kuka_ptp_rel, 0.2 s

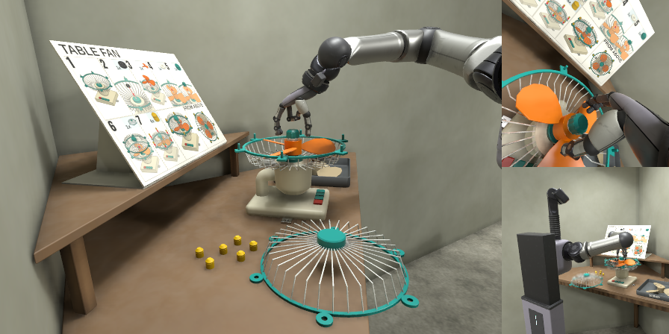R joints 134 69 51 122 -110 -71 71, 485 -234 964, -1 0 -100, 96 -28 -1, 66, tips 12 0 104, 20 79 105, 5 78 105, -8 33 56. Torso joints 714. Base. Camera 349 541 1096, 30 -92 -27, -95 -30 -4

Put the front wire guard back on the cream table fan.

PTP_REL {A1 2.90, A2 -0.85, A3 1.75, A4 -0.32, A5 4.14, A6 -2.29, A7 -2.12}
